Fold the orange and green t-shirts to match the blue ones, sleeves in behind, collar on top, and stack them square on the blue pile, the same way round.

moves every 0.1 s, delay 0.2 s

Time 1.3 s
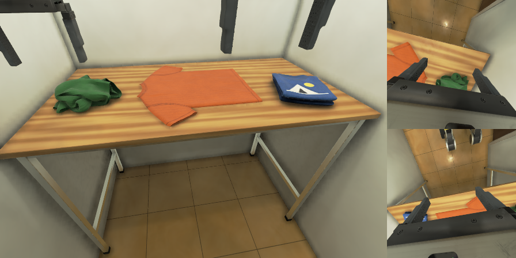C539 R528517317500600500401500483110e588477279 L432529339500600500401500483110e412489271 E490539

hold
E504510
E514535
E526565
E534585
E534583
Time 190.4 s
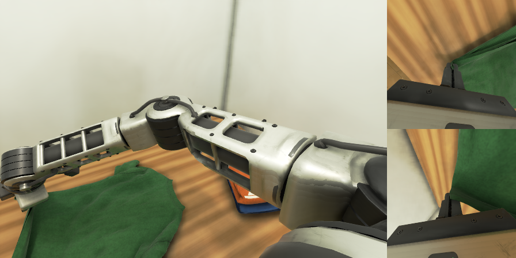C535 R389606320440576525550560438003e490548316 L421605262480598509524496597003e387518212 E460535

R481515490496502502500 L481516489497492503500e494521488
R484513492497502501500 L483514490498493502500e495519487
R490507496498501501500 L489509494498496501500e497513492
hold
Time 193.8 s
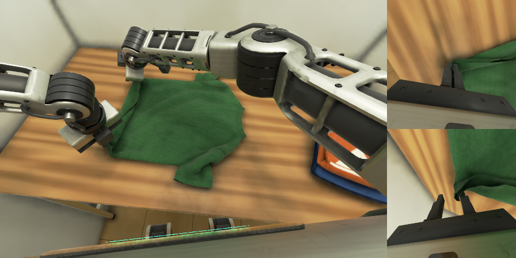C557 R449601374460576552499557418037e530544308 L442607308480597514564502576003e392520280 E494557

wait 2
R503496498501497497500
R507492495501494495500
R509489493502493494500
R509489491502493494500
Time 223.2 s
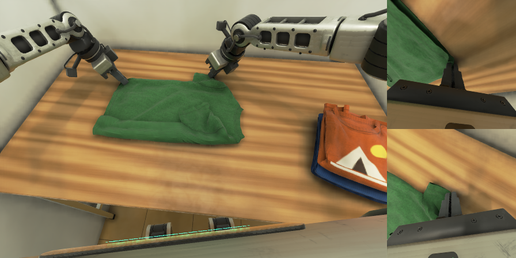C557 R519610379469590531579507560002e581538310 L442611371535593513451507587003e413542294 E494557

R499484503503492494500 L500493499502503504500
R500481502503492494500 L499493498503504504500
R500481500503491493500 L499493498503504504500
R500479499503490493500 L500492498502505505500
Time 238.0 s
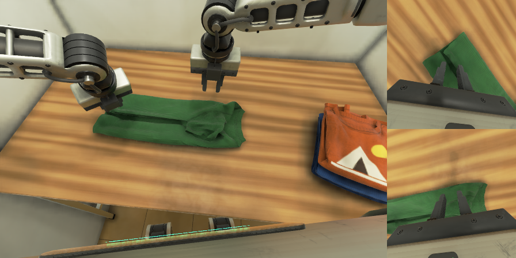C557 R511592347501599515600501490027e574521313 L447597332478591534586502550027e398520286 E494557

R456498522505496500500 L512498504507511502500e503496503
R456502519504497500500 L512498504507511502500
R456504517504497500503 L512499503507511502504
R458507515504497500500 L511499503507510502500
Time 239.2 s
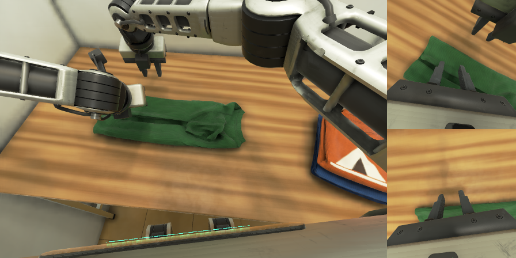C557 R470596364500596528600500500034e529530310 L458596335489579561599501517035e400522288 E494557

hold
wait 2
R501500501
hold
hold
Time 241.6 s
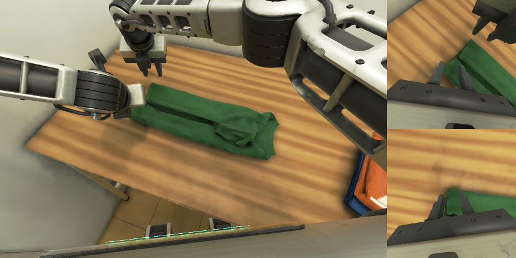C557 R470596364500596528600500500034e529530310 L458596335489579561599500517035e400522288 E494557

Le513476506
Le515473506
Le518473506
Le514479504
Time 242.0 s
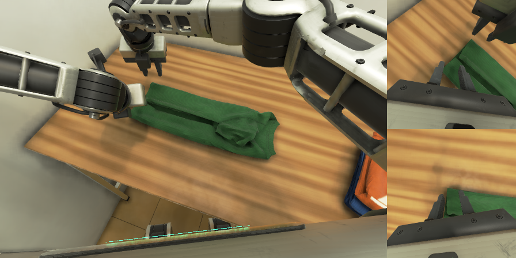C557 R470596364500596528600500500034e529530310 L458596335489579561599500517035e405513290 E494557

hold
hold
hold
hold
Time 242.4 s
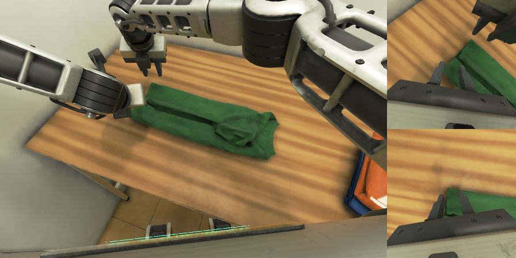C557 R470596364500596528600500500034e529530310 L458596335489579561599500517035e408508291 E494557

R499500501501498500500 L499501501
R497501502503496499500 L497502501501500499500e494507498
R495504502504495499500 L496503501502500499500e491512497
R494507502504494499503 L496505501502500499503e490514497
R496509502505493499500 L496508502502500499500e490515497
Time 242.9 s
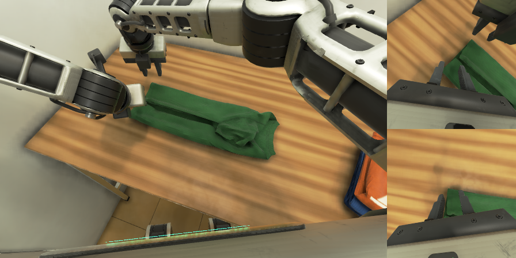C557 R469596365500595531600499504034e529531309 L457597335490578562598500517035e406510290 E494557

R496511503506493499500 L496511502503500498500e491518497
R497514502505493499500 L497513501503500498500e492522497
R497516501505493499500 L498514501503500499500e492525497
R499516501504494499500 L499515501502500499500e494526497
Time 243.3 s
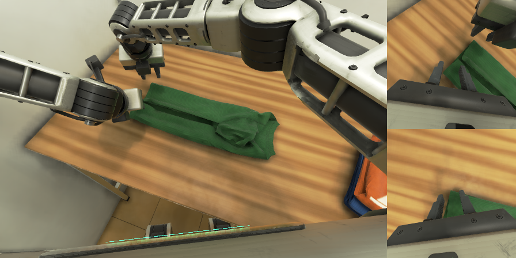C557 R467601366498593537599497514037e529533309 L455600336491576564598497517038e402518289 E494557

R500516500503496499500 L499516500502499499500
R500517500 L499517500
R499516500 L500516500
R500509500 L500510500
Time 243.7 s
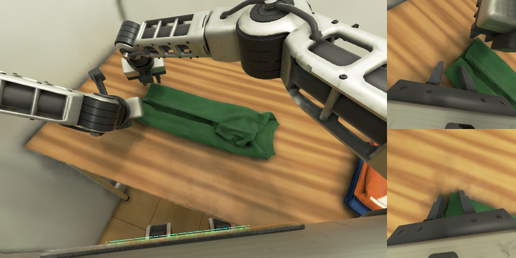C557 R467608366496591542598494521037e529537309 L455607336492574567598495518038e401527288 E494557

R501503500500500500496 L500503500500501500496
L501502500499501499500
R502502501500500499494 L502502500499500499496
R503502501 L502502500500499499500
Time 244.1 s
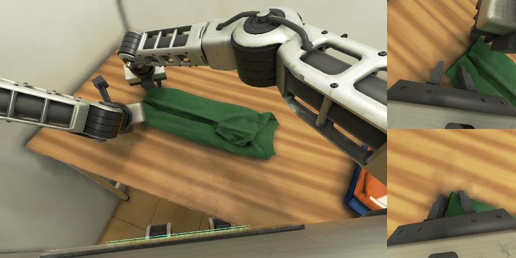C557 R467611366496591542598494521033e528538308 L455610337492574567598495517034e401529289 E494557

R503501501500500499495 L502502500500500499497
R503501501500500498500 L502502500499500498495
R502502501500500498497 L502502500499500498494
R502502501 L502502500
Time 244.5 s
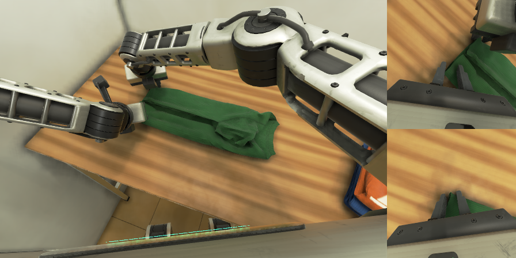C557 R468611366498590543597493521025e528538308 L456610337494574567598492517025e401529288 E494557

R502501500500500499497 L502502500500500499497
R503501500500500498500 L502502500500500498500
R503502501500500498496 L502502500500500498497
R503502501 L503501500
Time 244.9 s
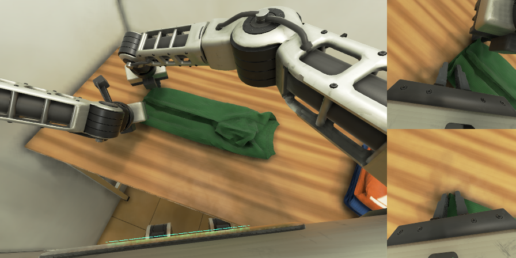C557 R469611366500590543597490521019e528538308 L457610337495573568598490518018e400530288 E494557

R503502501500500499493 L503502500499500499493
R504502501 L504502500
R502502500
R502502501500501499503 L501502500
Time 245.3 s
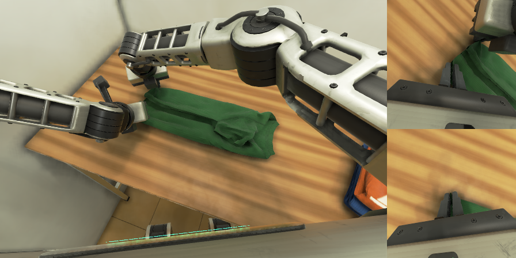C557 R470611367501590544597488521006e528538308 L458610337497573568598488518007e400530288 E494557

L501502500
R501502500500500500500
R501501500500500500495 L500502500499500500495
hold
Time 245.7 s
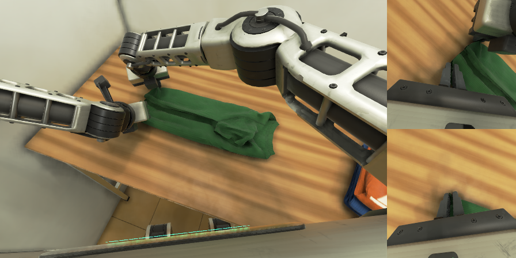C557 R470611367502590544597488521009e528538308 L459610337497573568598488518007e401530289 E494557

hold
L500502499
L500502499500500500500
hold
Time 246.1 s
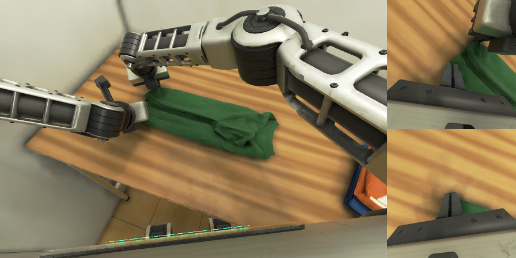C557 R470611367502590544597488521004e528537308 L459610337497574568598488518004e401530289 E494557

hold
hold
R502495500498501500500 L501495499497501500500
R503487499497502500500 L503488498496502499500e499485500
R505481499496503499500 L505482498496502499500
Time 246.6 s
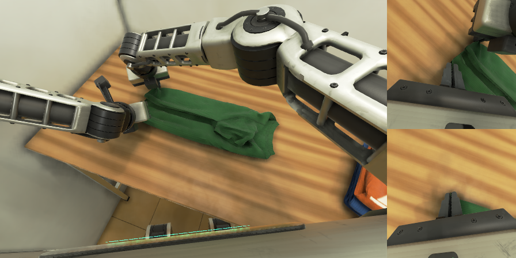C557 R470610367502590544597488521004e528537309 L459610337497573568598488518004e401530288 E494557

R506480498496503499500 L506480497496502500500
R507479498495503499500 L507479498495503499500
R508479497495503499500 L509479497495503499500
R510479496496504499500 L511479496496503500500e504481501
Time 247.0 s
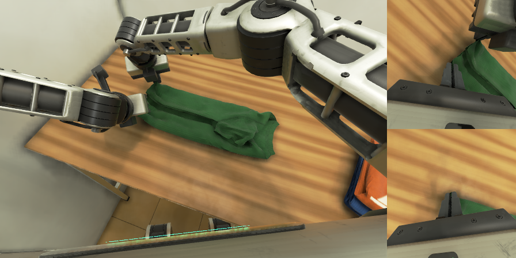C557 R472603366505592538598488517003e530532310 L461602336500578563598488515004e400522288 E494557

R513479496496505500500 L514479495497504501500e507480503
R516479495496506501500 L517479494497505501500
R519480494497506501500 L520479493498505501500
R523481492497506501500 L523481492498505502500
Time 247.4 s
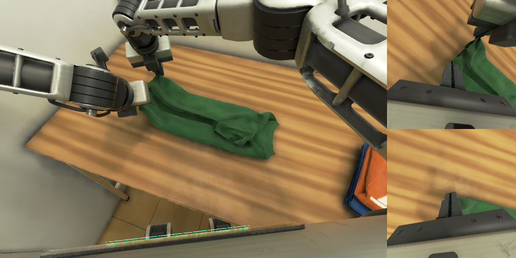C557 R477594364507595532599489512003e536526312 L466593334503581559599488510004e402514288 E494557

R524483491497506501500 L524483491498505502500
R516489495498504501500 L516490494499504501500
L505496498
hold
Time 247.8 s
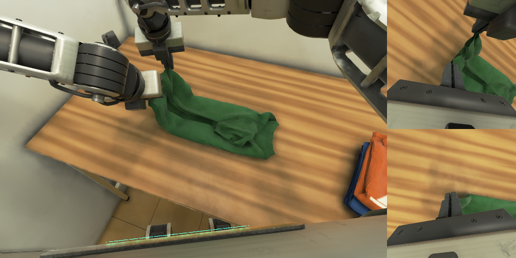C557 R487586361508596527600491504003e546521314 L476585331506583556600491503004e407510291 E494557

hold
hold
hold
hold
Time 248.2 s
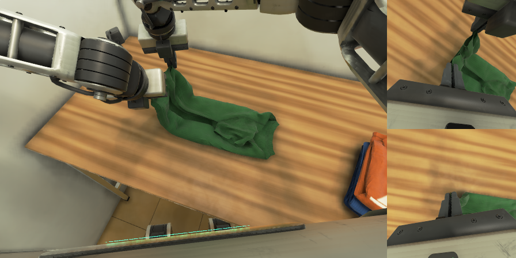C557 R487585361508596527600491503003e546521314 L476585331506583556600491503004e407510291 E494557

R512496496499503501500 L512496496499502501500e512493505
R524491491497506501500 L524491492498505502500e519488508
R531489490497507502500 L531489489498507502500e524488509
R531491489497508502500 L531491488497507502500e526493510
R531493488496508502500 L532493488497507502500e526494510
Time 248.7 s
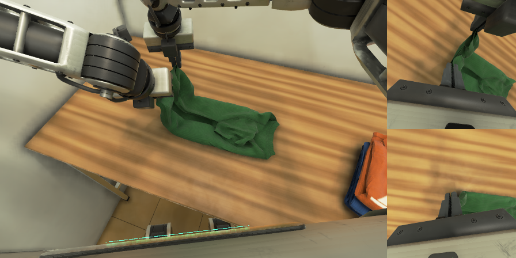C557 R494583358508597524600492498003e556518315 L483582328507584554600492498004e414506294 E494557

R533494488496508502500 L533494488498508502500e528495509
R533495489497508502500 L534495488498508502500e529495508
R533497488497508502500 L533497488497507502500
R533500488497507502500 L532500489497507502500
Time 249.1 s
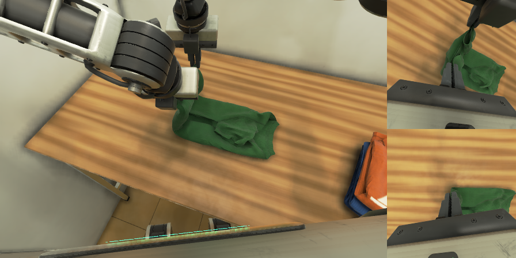C557 R508580353507598519599496487003e571516313 L497579323510586551599495488004e426503298 E494557

R532503489497507503500 L533503488497507502500
R531506489497507503500 L533506488498507502500
R531508489497506503500 L532508488498507503500
R530510489498506503490 L530509489498506503500
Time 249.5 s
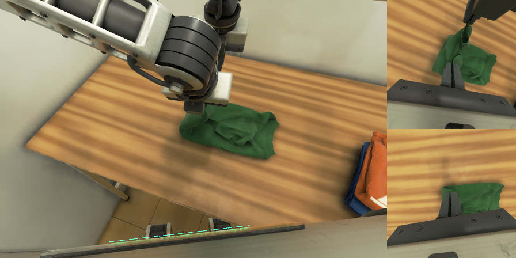C557 R522580348504599514597499476003e585516309 L511579318512588546598498478004e439505301 E494557

R529511490498506503500 L528510490498506502500
R527511491498506503500e524503486 L526511490498506502500e527506501
R524512492498505502500 L524512491497506502500e525507500
R522513492498504502500 L522513492498504501500e524508499
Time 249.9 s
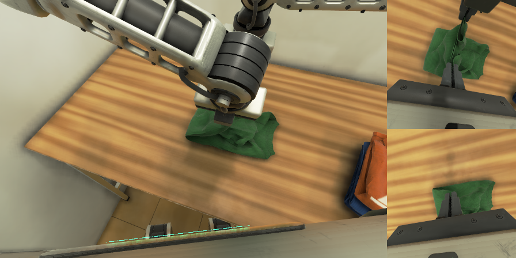C557 R534585344501599510595503468003e598519303 L524584314513590542595501469004e452508302 E494557

R520515493499503502500 L520515493499503501500e522511499
R518516494499503502500 L518516493499503501500
R516517494499503501500 L516517494499503501500
R515517495499502501500 L514517495499503501500
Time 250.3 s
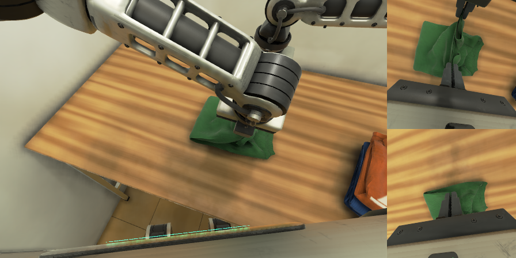C557 R544591340498600509592505462003e605522297 L533590310513591539593503464004e462512301 E494557

R513517496499502501500 L513517495
R511516496500502502500 L511516495499502500500e512518499
R509513497500502501500 L509514497499502500500e507521500
R506508498 L505508498e504515500
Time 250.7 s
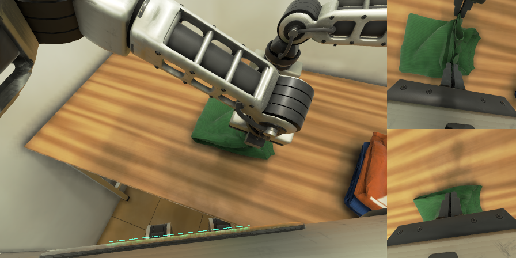C557 R550598338496600507591506459003e609525294 L539597308513592538592503461004e468519301 E494557

Le502505500
hold
hold
R500501500
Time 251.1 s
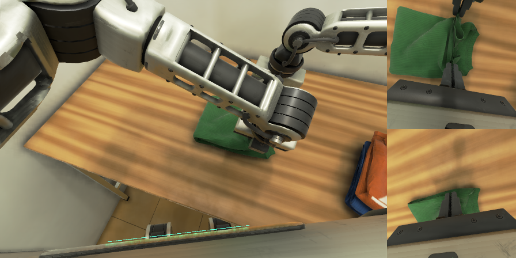C557 R552601337496600507591507458003e610526293 L541600307513592537591503459004e469522301 E494557

hold
R500501500 L501501500
R501503500500500499500 L501503500499500499500
R502505500499500498500 L502506499499500498500
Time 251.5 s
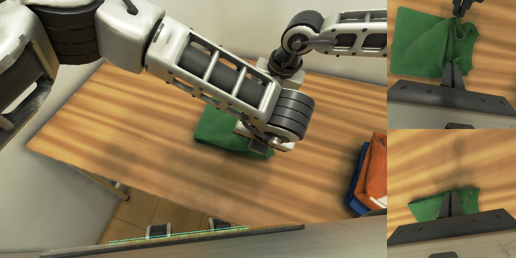C557 R552601337496600507591507458003e610526293 L541600307513592537591503460004e469522301 E494557

R503507500499500498500 L502507499499500497500
R503507500499500498500 L503507500499500496500
R503506500500500498500 L502506500499500497500
R502504500500500497511 L502504499499500497510
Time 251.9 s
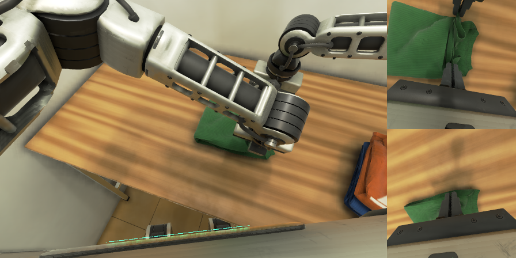C557 R553604337499600505591503458003e609527294 L542603307517592535592498460004e468525301 E494557

R503501499 L503501499499500497500
R504499499499501498523 L504500499499500497513
R506499498499500498500 L505499498
R507499497499500498500 L507499498499500497500
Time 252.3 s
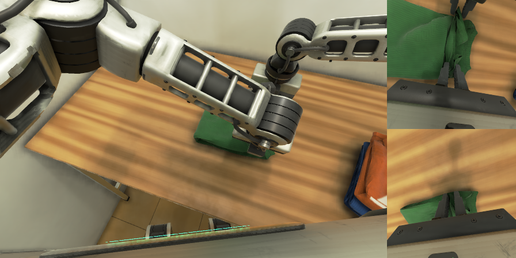C557 R554605337502600505591500458026e609527294 L544604307521592534591494460026e467526302 E494557

R509499497499500497500 L509498497499500496500
R509499497499500497500 L509498497499500496500
R509498497499500497500 L510498497499501496500
R509494497499500497504 L509494498498500495504
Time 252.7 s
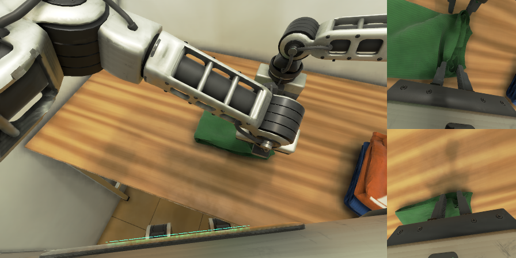C557 R558604336506600504591496458026e610526294 L547603306525591533591489460026e467527301 E494557

R507487498499500497500 L507487498498500496500
R503479499499500497506 L503479499499500497506
R499472500 L499472500
R498476501 L497476501
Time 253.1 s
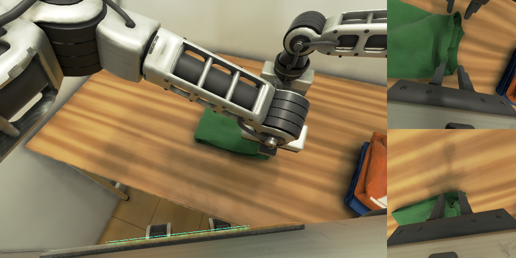C557 R561599335510599502590492458036e611524292 L550598305531590531590483460036e466526302 E494557

R499488500 L499488500
hold
hold
hold
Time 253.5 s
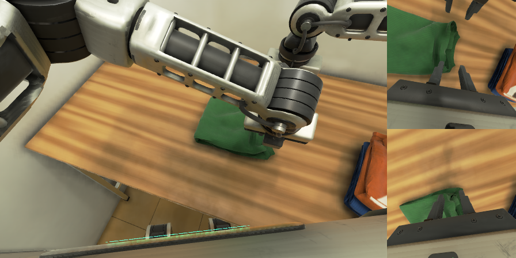C557 R560592335511599502590491458036e611522292 L549591305531590531590482460036e464522302 E494557

hold
hold
R499500500
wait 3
L499500501
R499500500 B500500498
B500500497
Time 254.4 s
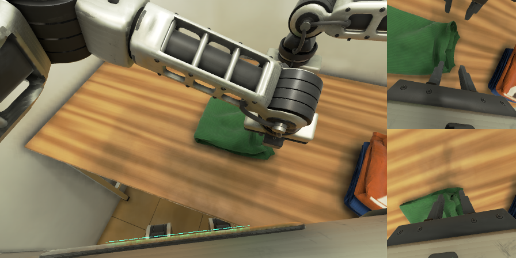C557 R560592335511599502590491458036e611522292 L549592305531590531590483460036e464522302 E494557

R498501501 L499500500 B500500495
R497501502500499500500 L498500501500499500500 B500500494
R496500502e498496502 L497500502 B500500492
R495499502500499500500 L496500502500499500500 B500500490
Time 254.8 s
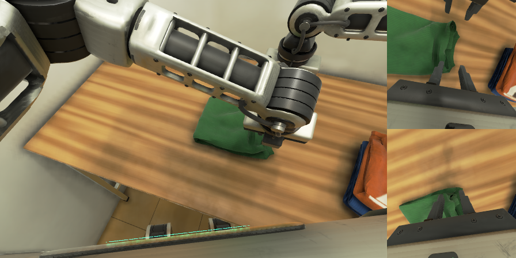C557 R559593335511599502590491458036e610522293 L549592305531590531590482460036e464522302 E494557

R494499503500498500500 L495500502500498500500 B500500489
R493500504 L495500503500498500500 B500500487
R492500504500498500500 L494500503500498500500 B500500486
R490500504500497500500 L493500504500497500500 B500500485
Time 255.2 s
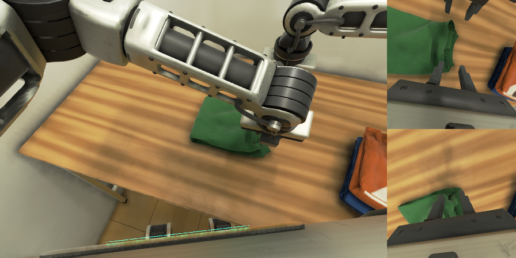C557 R557592336511599502591491461036e609521294 L547591306530590532591482463036e463522303 E494557

R489500505500497500500 L492500504500497500500 B500500484
R488500506500497500500 L491500504500497500500 B500500482
R487500505500497500500 L491500504500497500500 B500500481
R486500505500497500500 L490500505500497500500 B500500480
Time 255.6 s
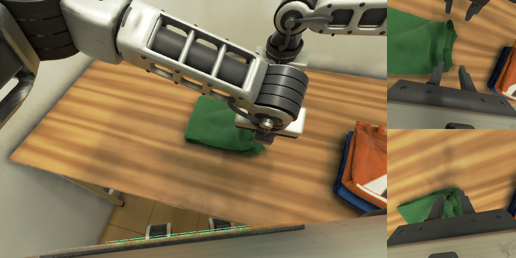C557 R552592338511599502593491464036e605521297 L544591308529590533592482466036e460522303 E494557

R485500506500496501500 L489500506500496500500 B500500479
R484500506500496501500 L488500505500496500500 B500500478
R484500506500496500500 L487500505500496501500 B500500478
R482500506500496500500 L487500505500496501500 B500500477
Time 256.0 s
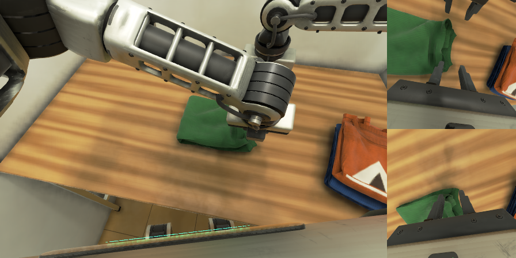C557 R546592341510599503595491469036e600521301 L540591310527590534594482471036e456522304 E494557

R481500506500496500500 L487500505500496500500 B500500477
R481500505500495500500 L486500505500495500500e491495500 B500500476
R481500505501495500500e485499508 L485500505500495500500 B500500476
R481500505501495500500e484498508 L486500504500495500500 B500500475
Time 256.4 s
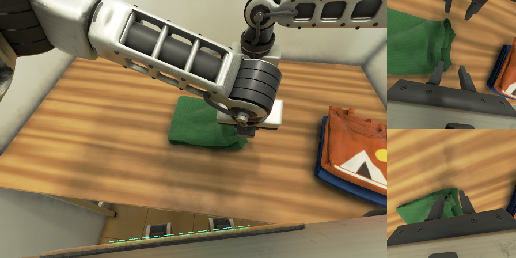C557 R538592343510599503596491475036e593522305 L534591312525590536596483477036e452520304 E494557

R480500505500495500500e483499508 L485500504500496500500 B500500475
R480501504500495500500e482502508 L485501504500496500500 B500500476
R479500504500496500500e482500507 L485500504500495500500 B500500476
R479500504500496500500 L484500504500495500500 B500500476
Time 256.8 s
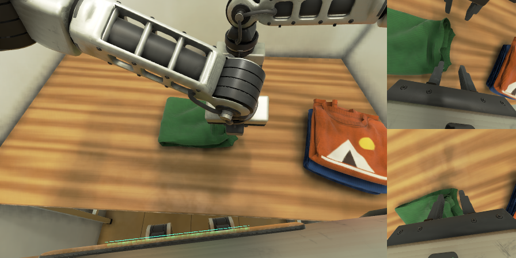C557 R530593345510599505598491483036e586522309 L527592314522590538597483484036e447519304 E494557

R479499504500495500500 L484500503500495500500 B500500476
R479500503500495500500 L485500503500495500500 B500500477
R480500502500495500500 L485500502500495500500 B500500477
R480500502500495501500 L485500502500495500500 B500500478
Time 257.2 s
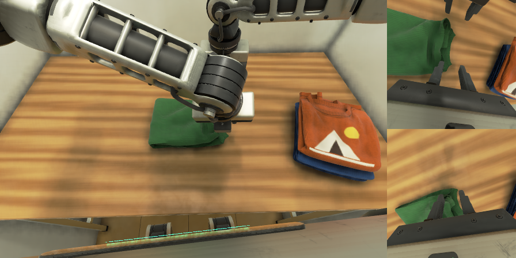C557 R521592347510599505599491489036e578522312 L520591315520590539598483491036e442519304 E494557

R480500502500496501500 L485500502500496500500 B500500479
R481500502500496500500 L486500502500496500500 B500500480
R482500501500496500500 L486500502500496500500 B500500480
R483500501500496500500 L487500501500496501500 B500500481
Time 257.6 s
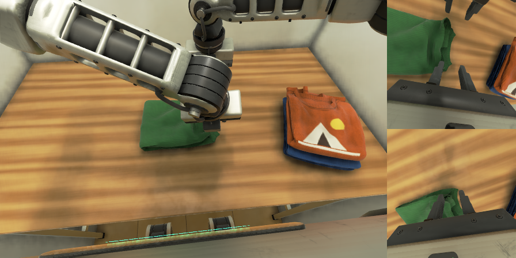C557 R512592348509599506600492496036e570523314 L514591316517590540598482498036e437519304 E494557

R483500501500496500500 L488500501500496501500 B500500483
R484500500501496500500 L488500500500496500500 B500500485
R484500499501496500500 L488500501500496500500 B500500486
R486500500500497500500 L489501501500497500500 B500500486
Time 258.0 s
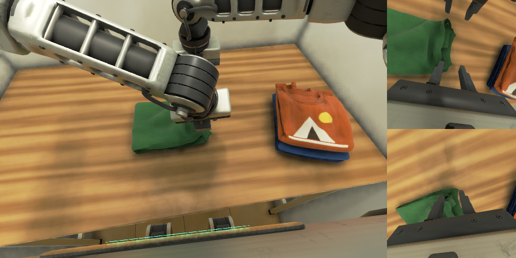C557 R505592348509599506600491502036e564523315 L508591317514590541598483504036e433519303 E494557

R488500500500497500500 L491501500500497500500 B500500488
R489500500500497500500 L492500500500497500500 B500500490
R489500500 L492499500500498500500 B500500491
R490500500500498500500 L493500500500498500500 B500500492
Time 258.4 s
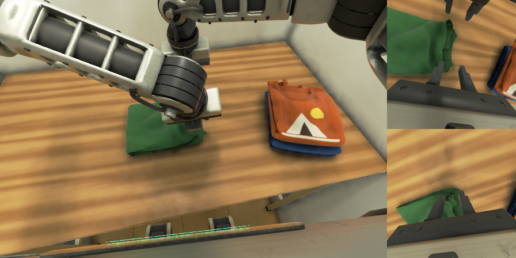C557 R499592348508599507599491507036e558524315 L504591317512590542598483509036e429519302 E494557

R492500499 L494500500e496497499 B500500494
R494500499500498500500 L495500500500499500500e496496499 B500500496
R495500500 L496500500500498500500
R495501500 L497501499
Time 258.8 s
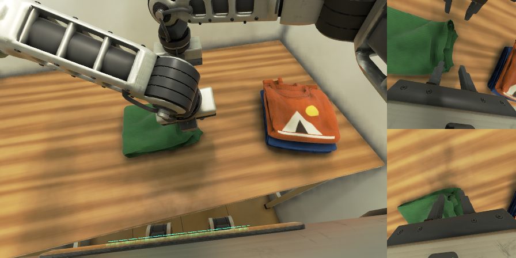C557 R495593348508599507599491510036e555524315 L501592317511590543598483511036e427518301 E494557

R496500500 L498500500
R498500500500499500500 L498500500
hold
hold
